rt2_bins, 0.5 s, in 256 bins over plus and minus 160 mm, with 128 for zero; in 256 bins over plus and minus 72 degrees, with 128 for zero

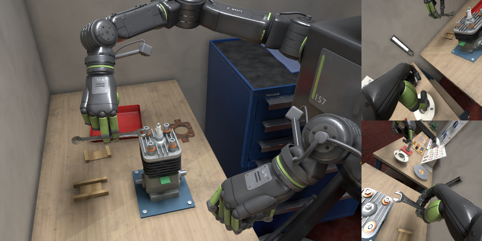R 580 -175 249, 3 0 -100, 27 96 1, 10, tips 15 34 124, 24 58 125, 6 59 125, -10 43 56, -22 42 51. L 425 138 233, 0 0 -100, -92 39 0, 18, tips 17 -23 106, 17 -70 108, 6 -44 74, -10 -40 66, -21 -39 60. Base. Camera 659 437 706, -31 -76 -57, -92 38 0

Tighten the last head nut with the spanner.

0 67 72 132 129 128 54 255 128 128 128 128 128 128 128 128 128 128 128 128 128 128 128 127 127 128 128 128 128 206 128 128 128 128 128 128 128 128 128 128 128 128 128 128 128 128 128 128
